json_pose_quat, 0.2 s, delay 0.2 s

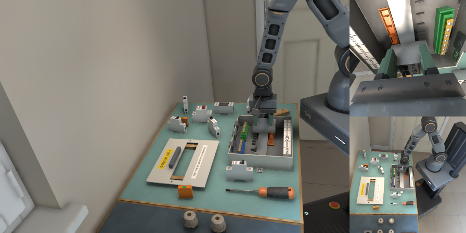R 305 -138 69, 0 0 -100, 87 -50 0, 44. Base. Camera 748 797 703, -10 -87 -49, -97 20 -16
{"arm": {"position": [0.305, -0.138, 0.069], "rotation": [0.001, 0.865, 0.502, -0.001], "gripper": 0.044}, "base": [0.000, 0.000, 0.000]}

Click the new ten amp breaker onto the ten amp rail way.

{"arm": {"position": [0.306, -0.139, 0.072], "rotation": [0.000, 0.865, 0.502, 0.000], "gripper": 0.034}}
